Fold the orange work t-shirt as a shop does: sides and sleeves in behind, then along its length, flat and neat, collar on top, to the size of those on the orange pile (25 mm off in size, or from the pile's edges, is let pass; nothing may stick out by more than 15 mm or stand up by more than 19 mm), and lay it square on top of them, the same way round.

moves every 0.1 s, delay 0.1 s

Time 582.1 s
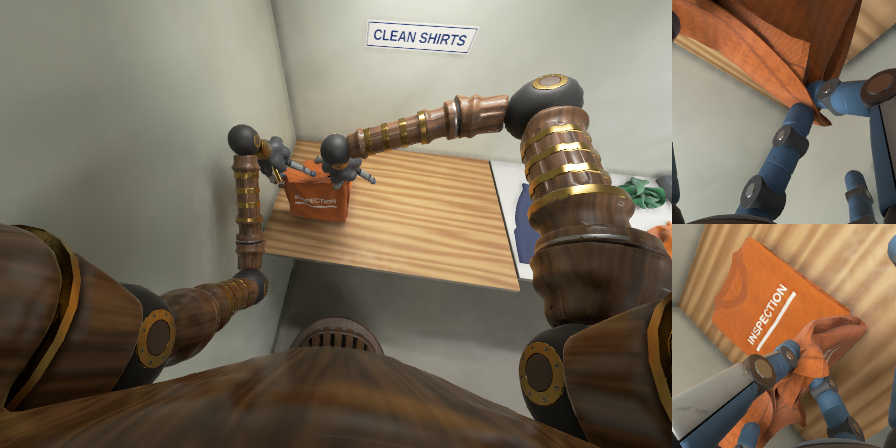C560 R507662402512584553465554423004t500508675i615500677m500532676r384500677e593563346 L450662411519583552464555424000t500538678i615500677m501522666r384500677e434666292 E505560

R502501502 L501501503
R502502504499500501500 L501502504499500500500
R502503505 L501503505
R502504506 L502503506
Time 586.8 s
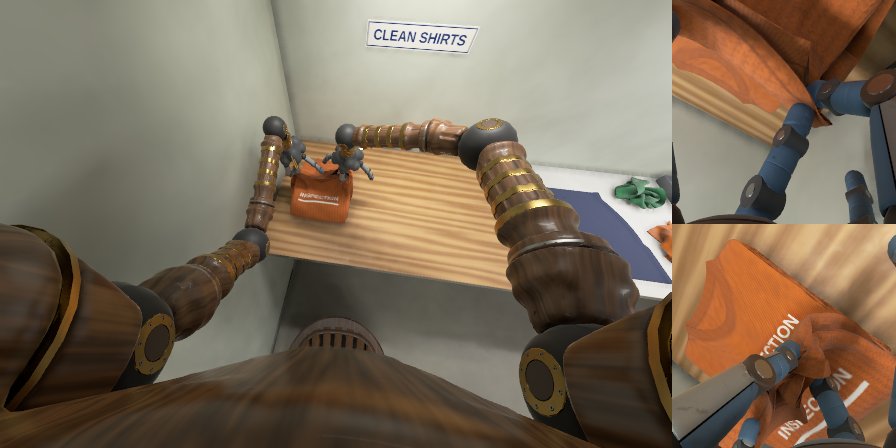C560 R513694434506593536463535414004t500509674i615500677m500532676r384500677e581585346 L456693443513593534463536415000t500538678i615500677m501522665r384500677e435652318 E505560

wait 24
R501501500499500500500 L501500501
R501502503 L501502503499500500500
R501504505499500500500 L501504505
R502505506498500501500 L502506506498500501500
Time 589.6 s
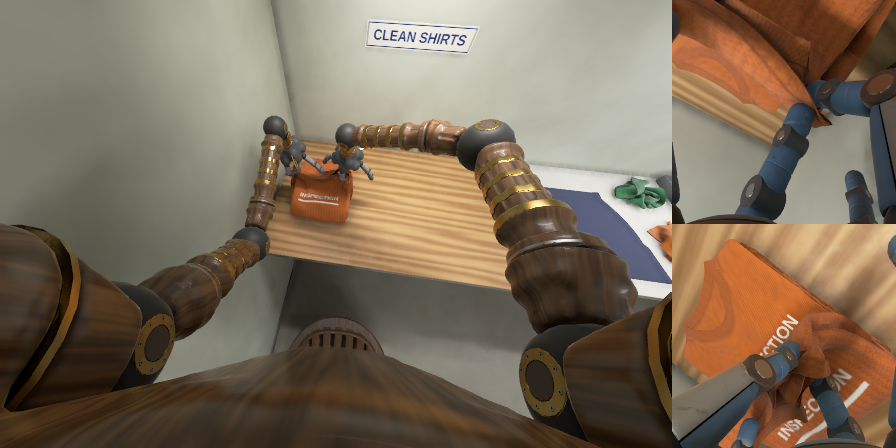C560 R513694435506594535463534414004t500509674i615500677m500532676r384500677e580585347 L456694445513593533463536414000t500538678i615500677m501522665r384500677e436651319 E505560

R502507507498500501500 L502506507498500501500
R502507509498500501500 L502506508498500501500
R502507508498500501500 L502507508498500501500
R502506508498500500500 L502506508498500501500
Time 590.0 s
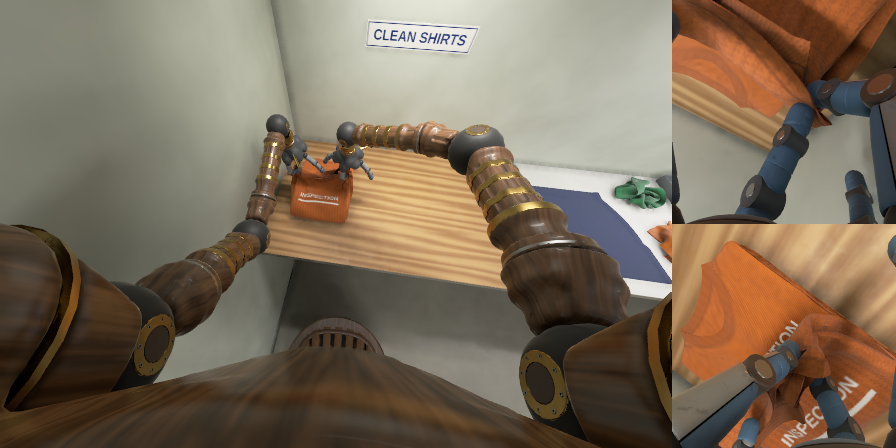C560 R513698439505595531463531413004t500509674i615500677m500532676r384500677e576589346 L456698448512595530463532413000t500538678i615500677m501522665r384500677e436647323 E505560

R502507507498500500500 L502507507
R502506506499500501500 L502505506499499500500
R502504505499500501500 L501504505498499500500
R502502503 L501502504499500501500
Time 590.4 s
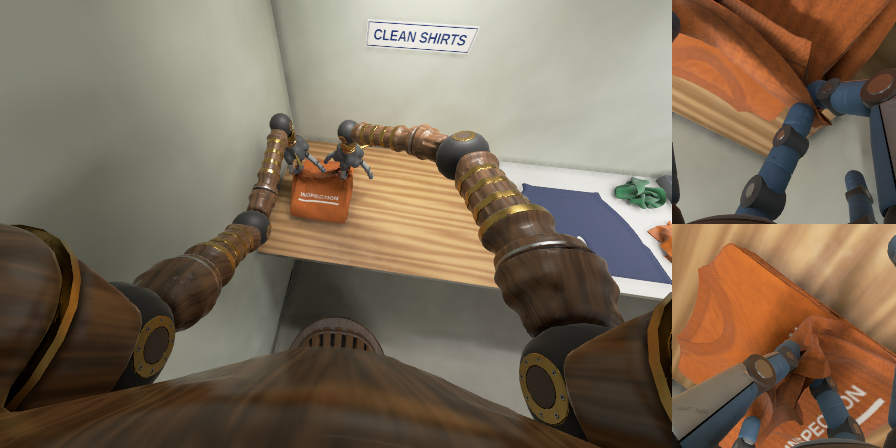C560 R514701442504596528462528412004t500509674i615500677m500532676r384500677e571592346 L457701451512595527463530412000t500538678i615500677m501522665r384500677e437643328 E505560

R501501500
hold
hold
hold
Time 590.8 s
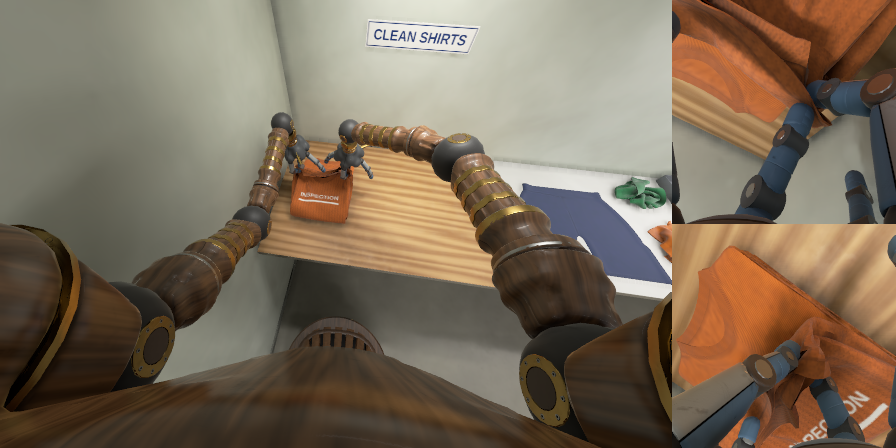C560 R514703443504596527462527411004t500509674i615500677m500532676r384500677e569593346 L457702453511596526463528412000t500538678i615500677m501522665r384500677e438641330 E505560

hold
L501499499
hold
R500499497 L501498497 B501500500
R500498496 L500498496 B503500500
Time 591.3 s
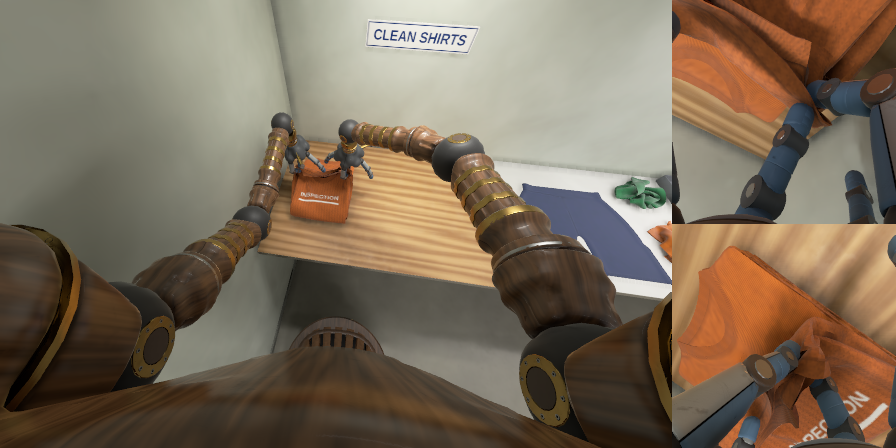C560 R514703443504596528462527411004t500509674i615500677m500532676r384500677e569593346 L457702453511596526463528412000t500538678i615500677m501522665r384500677e438641330 E505560

R500498495 L500499495 B504500500
R500499494 L500500494 B505500500
R500500492 L499500493 B506499500
R500499491 L499498492 B507499500
